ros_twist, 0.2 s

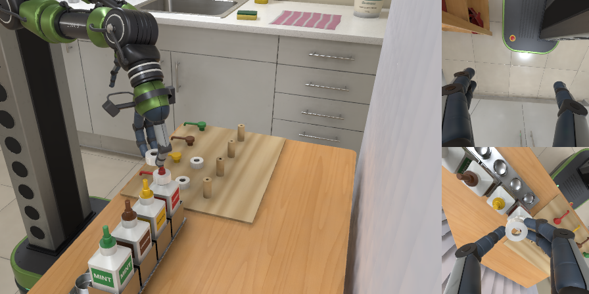R 534 -394 970, -2 2 -100, -76 64 3, 28, tips 0 -23 145, 12 22 146, -12 23 146. L 122 222 820, 0 0 -100, -100 0 0, 126, tips 0 75 145, 12 -74 147, -12 -74 147. Base. Camera 871 -1015 1394, -27 82 -50, 95 31 1

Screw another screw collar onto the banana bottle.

right_twist: {linear: {x: 0.006, y: -0.115, z: 0.001}, angular: {x: 0.00, y: 0.01, z: -0.01}}
right_gripper: {position: 0.014}
right_thumb: {thumb_x: 0.000, thumb_y: 0.000, thumb_z: 0.000}
right_index: {index_x: 0.000, index_y: 0.000, index_z: 0.000}
right_middle: {middle_x: 0.000, middle_y: 0.000, middle_z: 0.000}
left_twist: {linear: {x: 0.001, y: -0.002, z: 0.000}, angular: {x: 0.00, y: 0.00, z: 0.00}}
left_gripper: {position: 0.126}
left_thumb: {thumb_x: 0.000, thumb_y: 0.000, thumb_z: 0.000}
left_index: {index_x: 0.000, index_y: 0.000, index_z: 0.000}
left_middle: {middle_x: 0.000, middle_y: 0.000, middle_z: 0.000}
cmd_vel: {linear: {x: 0.000, y: 0.000}, angular: {z: 0.00}}
